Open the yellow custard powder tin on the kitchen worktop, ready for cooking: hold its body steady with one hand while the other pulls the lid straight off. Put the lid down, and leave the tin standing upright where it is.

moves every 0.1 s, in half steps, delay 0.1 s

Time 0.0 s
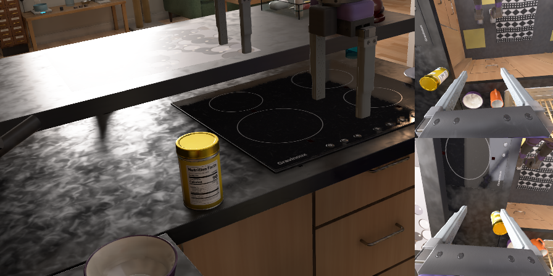C525 R506578515500600500548500412080e606534500 L539578426500600500548500412080e639537422

hold
R498504494500502500500 L496506506499502504500
R496508487500506500500 L489518516499506511500
R494514477500510500500 L482530529497512518500
R491518467500512500500 L475538538496516527500
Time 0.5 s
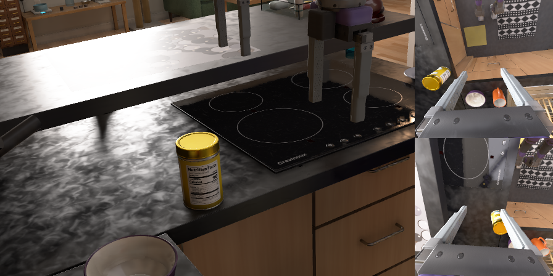C525 R506579513500600500545500411080e606534500 L538580429494600499545502411080e641536422

R490520463500514500500 L470542544497518528500
R491522461500516500500 L471542545497518528500
R489522461500516500500 L471542545497518530500
R489522461500514500500 L471542545497518530500
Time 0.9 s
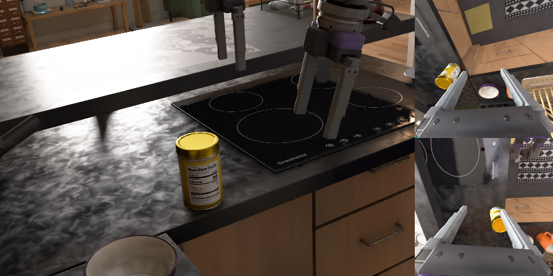C525 R504584505500600500535500406080e606534499 L531590438473596499531508405080e650534422

R489522461500514500500 L471542545497518530500
R490522463498514501500 L469542546495518529500
R490522463498514501500 L469542546497518528500
R489522461500516500500 L471542545497518530500
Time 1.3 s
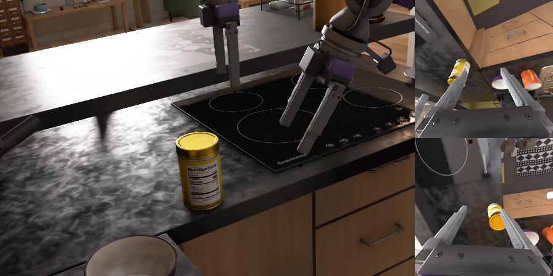C525 R502589497500600500524500403080e605535498 L525599449452588501516510402080e655533422

R491520461500516500500 L471542545497518530500
R491520461500514500500 L471540545497518528500
R490522463500514500500 L468540542497518528500
R488522464500514500500 L465542541497518528500
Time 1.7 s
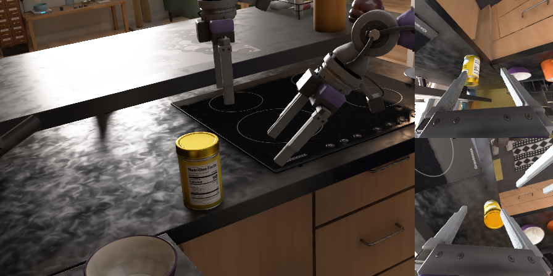C525 R499594488500600500513500401080e603535497 L518608459434575507500509400080e654533422

R489522461498514501500 L464544537497518528500
R489522461498516501500 L463544535497518528500
R491520465500514500500 L463540529497518528500
R492518469500512500500 L464534525497516524500
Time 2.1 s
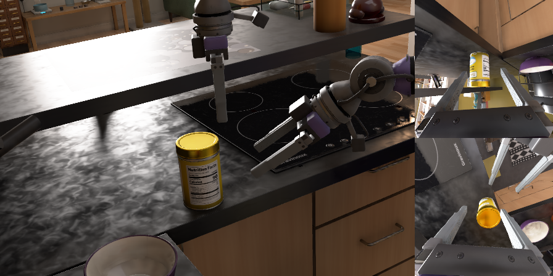C525 R497598480500600500501500400080e600536495 L510618467420559515484505401080e646535425

R494514475500510500500 L470528516498512520500
R496510480500508500500 L478522509499510515500
R498506488 L487514504499506509500
hold
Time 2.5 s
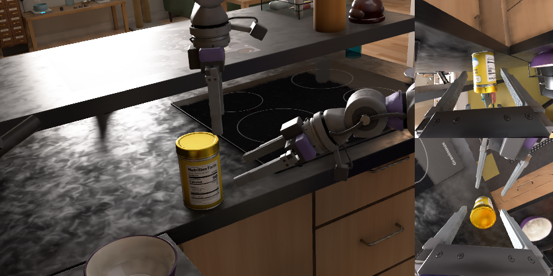C525 R496601474500600500494500400080e598537494 L504624470415547522475500403080e636538428

R500502500
hold
R500500500
R498502501 L491502503
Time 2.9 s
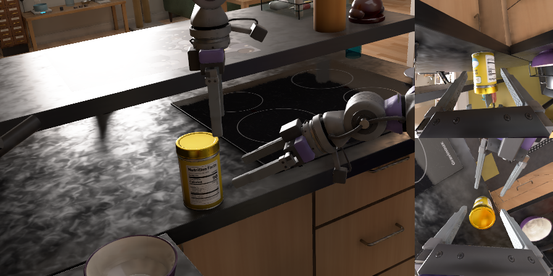C525 R496602474500600500494500400080e598537494 L503624470414547522475500403080e635539428

R498504501 L475506508
R496508499 L462508513
R494512500 L454510513
R494514500 L452510514
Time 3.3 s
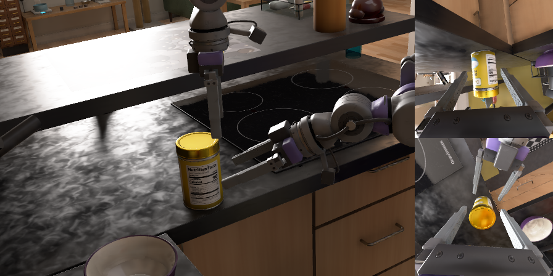C525 R495603474500600500494500400080e597537494 L497625472414547522475500403080e631541429

R494514500 L449508513
R496512499 L451506512
R496512501 L458506512
R496510501 L465504509
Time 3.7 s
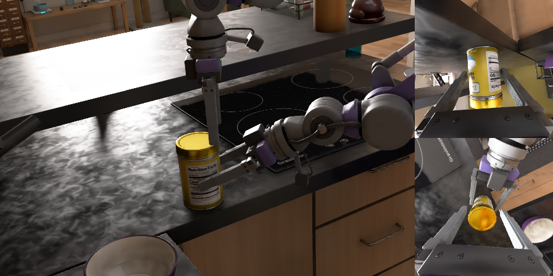C525 R494606474500600500494500400080e596538494 L486627475414547522475500403080e623546432

R496506499 L473502507
L482502504
R500502500
hold
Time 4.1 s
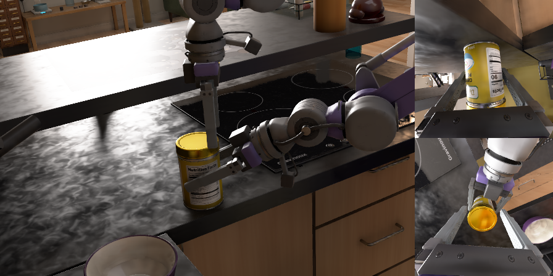C525 R493607474500600500494500400080e595538494 L481628476414547522475500403080e619549434

hold
R500502500 L500500500500500500460
R498512501 L500500500500500500460
R494524502 L500500500500500500460
R492524503 L500500500500500500490
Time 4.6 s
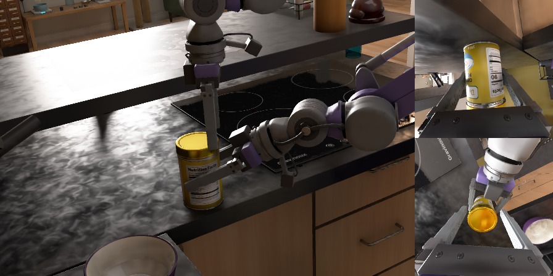C525 R493608474500600500494500400080e595538494 L481628476414547522475500403076e619549434

R492516501 L500500500500500500490
R492508501 L500500500500500500490
R494502500
R496500501
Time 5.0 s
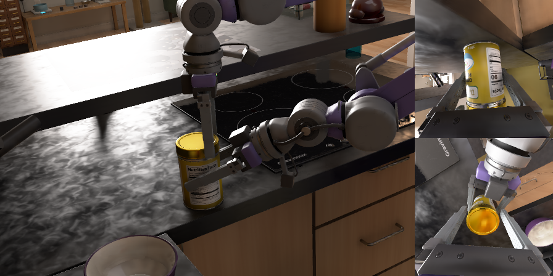C525 R491612475500600500494500400080e593539493 L481628476414547522475500403076e619549434

hold
R500500500
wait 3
R500500500500500500492
hold
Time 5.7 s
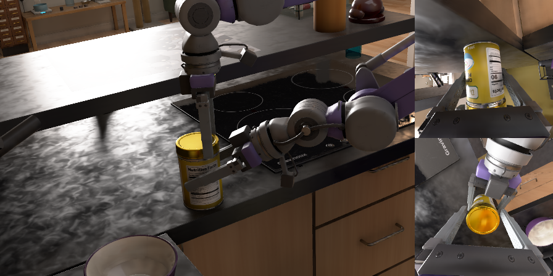C525 R491612475500600500494500400080e593539493 L481628476414547522475500403076e619549434

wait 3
R500500500500500500492
hold
R500498500
R500492500
R500486500
R500480500
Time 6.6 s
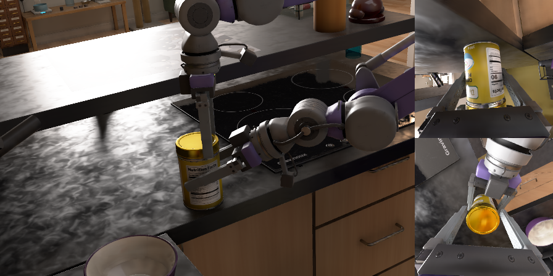C525 R491612475500600500494500400079e593539493 L481628476414547522475500403076e619549434

R500476500
R500474500
R500476500
R500482500
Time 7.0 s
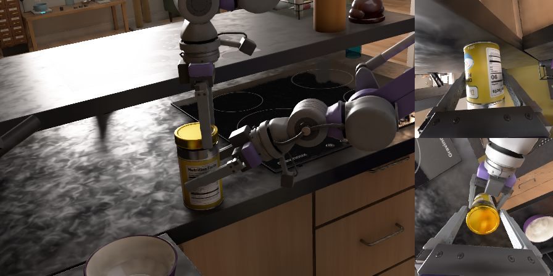C525 R491607475500600500494500400079e593539493 L481628476414547522475500403076e619549434

hold
hold
hold
R486498521
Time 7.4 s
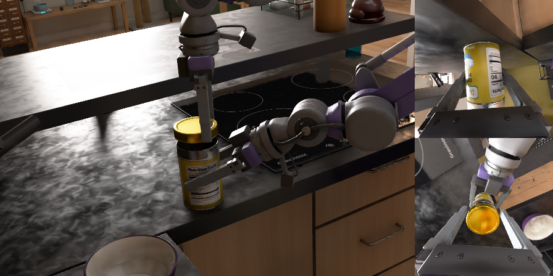C525 R491604475500600500494500400079e593539493 L481628476414547522475500403076e619549434

R469498546
R453498568
R443498582
R438500588
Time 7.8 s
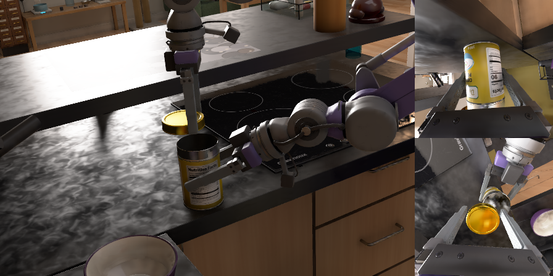C525 R483604486500600500494500400079e588542495 L481628476414547522475500403076e619549434

R442510585
R452542566
R467574547
R483594525
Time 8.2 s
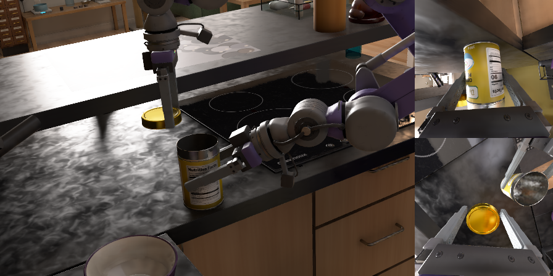C525 R472610502500600500494500400079e576549500 L481628476414547522475500403076e619549434

R496602506
R501594497
R502578499
R500558500
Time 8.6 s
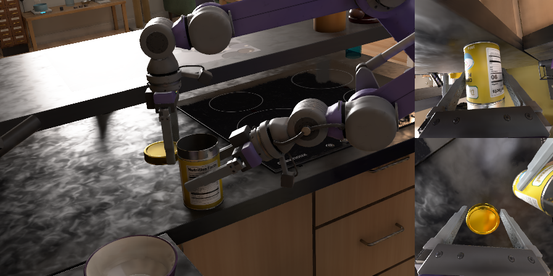C525 R470631504500600500494500400079e573551500 L481628476414547522475500403076e619549434

R500542500
R500526500
R500514500
R500506500
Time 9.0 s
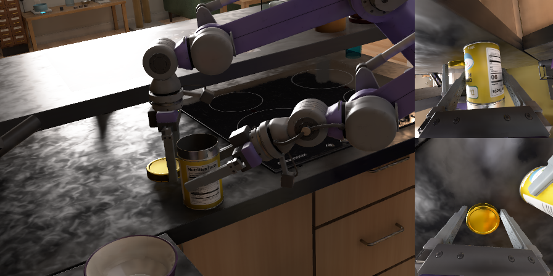C525 R470640504500600500494500400079e572553500 L481628476414547522475500403076e619549434

hold
hold
R500500500500500500510 L500500500500500500510
hold
hold
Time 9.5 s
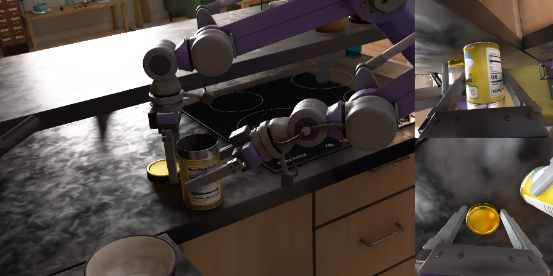C525 R470640504500600500494500400080e571553500 L481628476414547522475500403076e619549434

hold
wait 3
R506504500 L506498500
R513504500 L514498498
R516494499 L525496494
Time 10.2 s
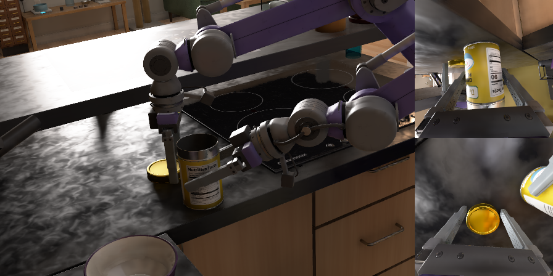C525 R471640504500600500494500400080e572553500 L482628476414547522475500403080e619549434

R514480498 L537494490
R510460499 L545492489
R508442499 L551492487
R506430500 L553490487
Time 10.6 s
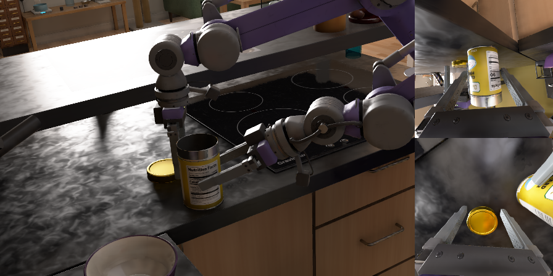C525 R474636504500600500494500400080e575550500 L489627474414547522475500403080e624545432

R504422501 L553486487
R504418499 L552482485
R504420499 L548480486
R502432499 L541482489
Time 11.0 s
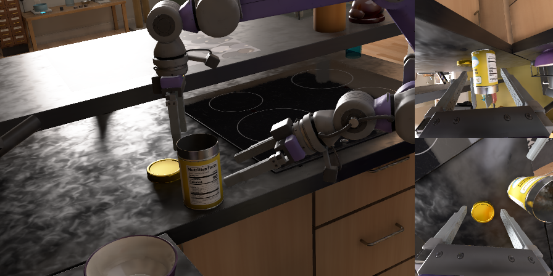C525 R475619504500600500494500400080e579547500 L501623471414547522475500403080e634539429

R502450499 L531486492
R500474500 L516492497
hold
hold
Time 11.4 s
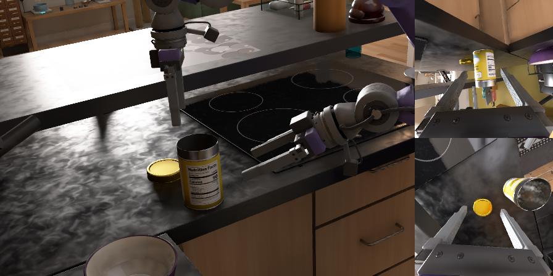C525 R475608504500600500494500400080e579547500 L508620469414547522475500403080e641537426

hold
hold
hold
hold
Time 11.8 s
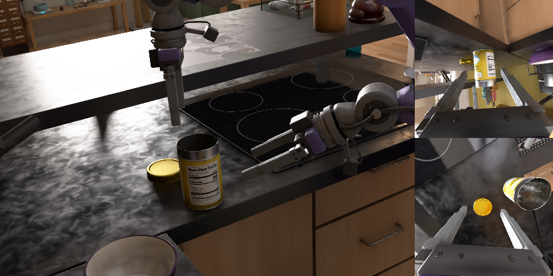C525 R475608504500600500494500400080e579547500 L508620469414547522475500403080e641537426

R500500500
hold
hold
hold
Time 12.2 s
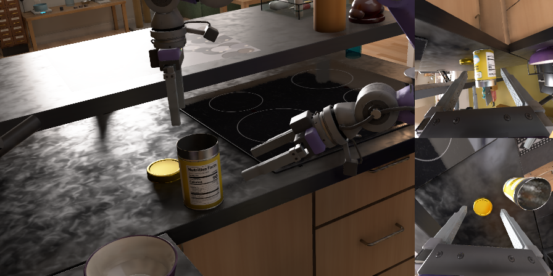C525 R475608504500600500494500400080e579547500 L508620469414547522475500403080e641537427

done
